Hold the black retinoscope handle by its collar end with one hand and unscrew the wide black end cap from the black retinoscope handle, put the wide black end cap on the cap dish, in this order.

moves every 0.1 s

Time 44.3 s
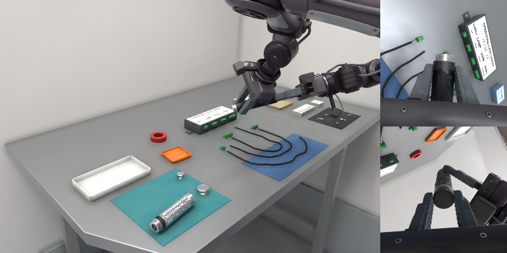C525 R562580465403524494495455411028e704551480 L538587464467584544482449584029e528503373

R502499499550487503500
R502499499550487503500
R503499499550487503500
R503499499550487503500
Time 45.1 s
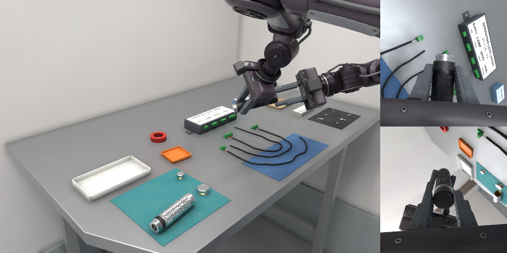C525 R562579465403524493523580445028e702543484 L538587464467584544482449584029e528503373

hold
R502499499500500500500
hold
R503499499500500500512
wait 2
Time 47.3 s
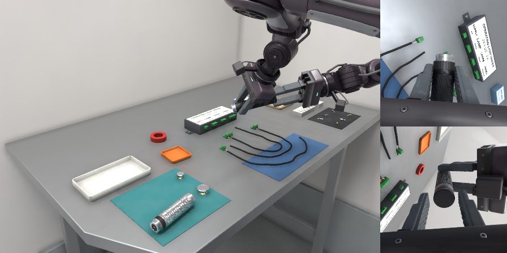C525 R562580465403524494482416449040e704554478 L537587464467584543482449584029e528503372

R500499499450512497500
R500500499450512497500
R500500499450513497500
R500499499450513496500
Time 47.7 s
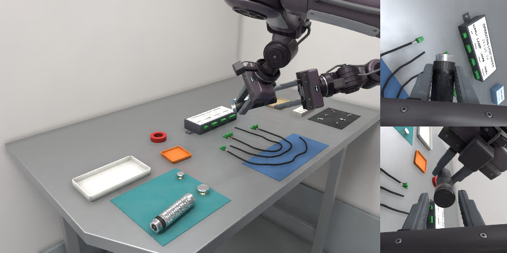C525 R561580465403524494475410535040e705559475 L537587464467584543482449584029e528503372

R500499498449512497500e498509494
R500499499450513497500
R500499499450513496500
R501499498450512497500
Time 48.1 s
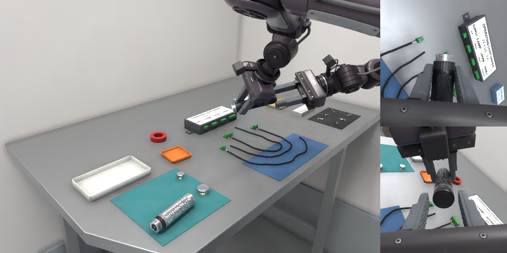C525 R561580465403525494483454587040e704564471 L537587464467584543482449584029e527503372

R501500499450512497500
R500499499450513497500
R500499499450513496500
R501499499450512497500e496512490
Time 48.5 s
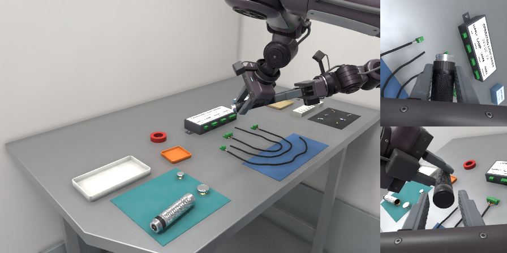C525 R561580465403524494501529596040e704570466 L538587464467584543482449584029e528503373

R501499499450512497500
R501499499450512497500
R500499499450513497500
R500500499450513496500
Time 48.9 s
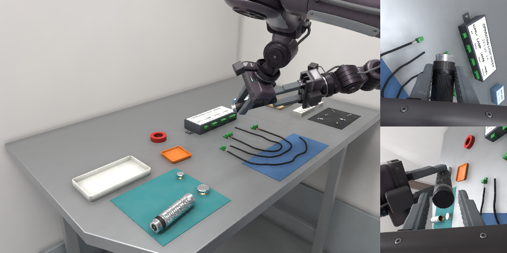C525 R561580465403524493520591537040e703576460 L538587464467584543482449584029e528503372

R501500499450512496500e493512486
R501499499450512497500
R500499499450513497500
R500499499453512497500
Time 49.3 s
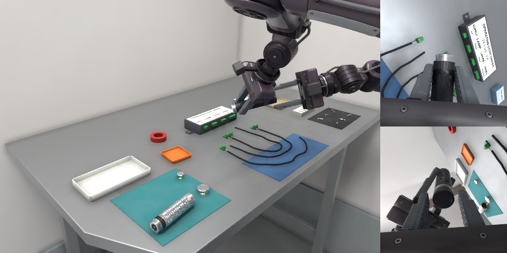C525 R561580465403524493525592469040e700582452 L537587464467584543482449584029e528503372

R501499499471507498500e491510486
R501500499
hold
R501499499500500500460
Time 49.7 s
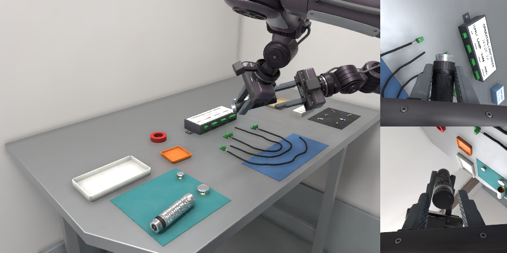C525 R561580465403524493523574437040e698585448 L537587464467584543482449584029e528503373

hold
hold
hold
hold
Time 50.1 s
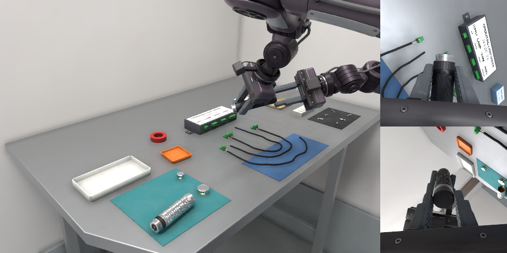C525 R561580465403524493523574437028e698585448 L537587464467584543482449584029e528503372

hold
R501500500504499500500
R501500499522495502500
R501500499541490503500
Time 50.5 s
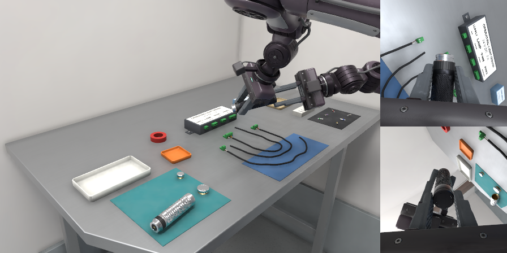C525 R561580465403524493524583449028e699584450 L537587464466584543482449584029e528503373

R501499499549488503500
R501499500550488503500
R501499499550487503500
R501499499550487503500
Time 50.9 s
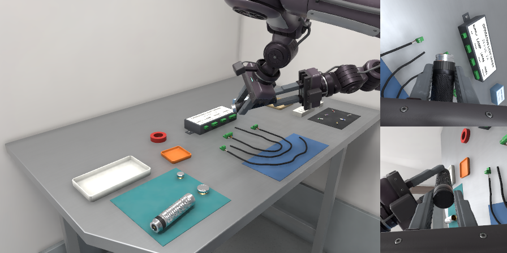C525 R561580465403524493521592534028e702578457 L537587464467584543482449584029e528503373

R501499499550487504500e504484519
R501500499550487504500
R501499499551487503500
R501499499551488503500
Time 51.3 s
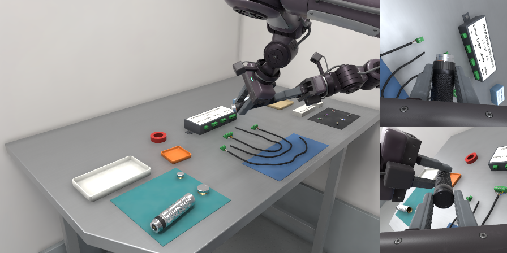C525 R561580465403525493504541591028e704572465 L537587464467584543482449584029e528503373

R501499499550487503500
R501500499550487503500
R501500499550487503500
R501500499550487503500
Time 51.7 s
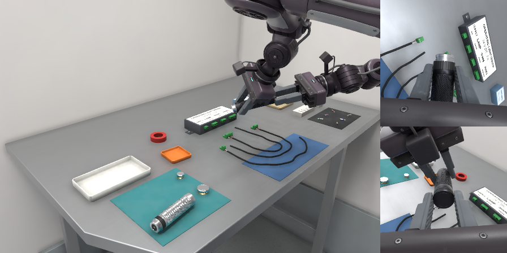C525 R561580465403525493485466593028e705566470 L537587464466584543481449584029e528503373

R501499499550487503500e499486512
R501499498550487503500
R501499498551487503500
R502499499550487503500
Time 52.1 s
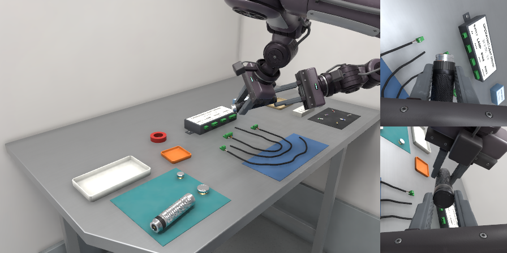C525 R561580465403524494475411538028e705561474 L538587464467584543481449584029e528503372

R502499499550487503500
R502500499550487503500
R502500499551487503500
R502500499551487503500e497487508
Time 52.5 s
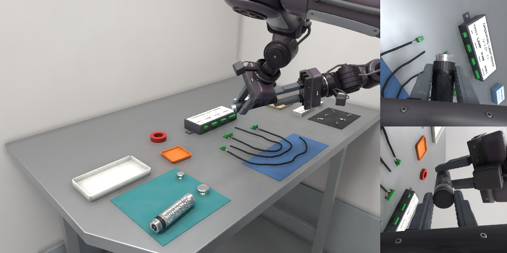C525 R562580465403524494480410461028e704556477 L538587464467584543482449584029e528503373

R502499499550487503500
R502499499550488503500
R502500499550488503500
R502499499550487503500 L499499498500500500500
